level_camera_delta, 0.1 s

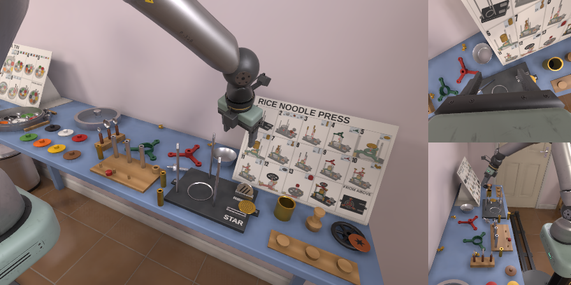R 99 292 542, 16 91 38, 74 14 -66, 80. Base. Camera 490, 5 51 86, 100 -9 0

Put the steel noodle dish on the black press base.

R493512557485520514530 B500500500
